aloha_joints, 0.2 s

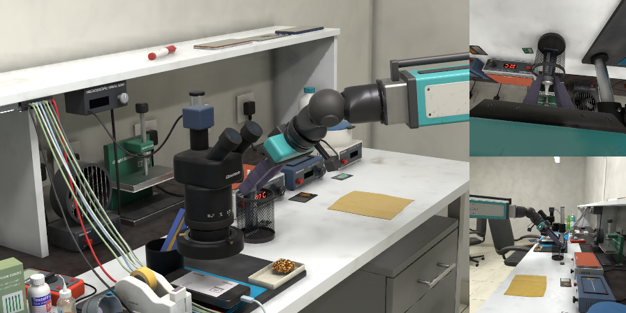R joints 54 85 24 -36 -53 -125, 349 -631 863, -6 -71 -70, 100 -9 0, 31. Torso joints 580. Camera 1631 281 1347, -78 -58 -26, -59 81 -3
[0.949, 1.480, 0.024, -0.622, -0.921, -2.189, 0.24, 0.580]

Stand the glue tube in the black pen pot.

[0.949, 1.479, 0.023, -0.622, -0.920, -2.188, 0.35, 0.580]
